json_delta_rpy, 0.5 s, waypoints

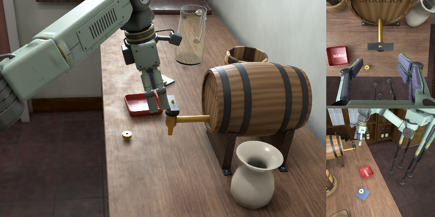R 746 -137 175, 25 -7 -97, -29 -96 0, 88. Camera 387 -866 637, 39 76 -52, 90 -43 6

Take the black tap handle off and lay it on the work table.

{"arm": {"position": {"x": 36.9, "y": -11.0, "z": -12.0}, "rotation": {"roll": -0.3, "pitch": -0.3, "yaw": -0.1}}}
